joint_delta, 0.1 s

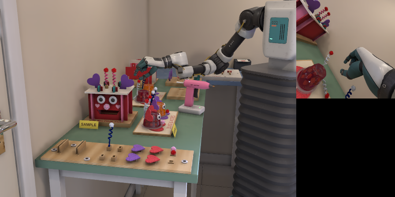R joints -9 42 108 -30 -37 54, 496 -461 128, 56 -44 -70, 76 -5 65, 11, tips 15 28 125, 15 66 126, 6 43 74, -10 40 66, -21 39 60. Torso joints 360. Base. Camera 1346 811 434, -56 -78 -27, -81 58 0

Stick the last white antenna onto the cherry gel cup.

R616421501649291383500t499500500i500500500m500500499r500500500l500500500 B500500500
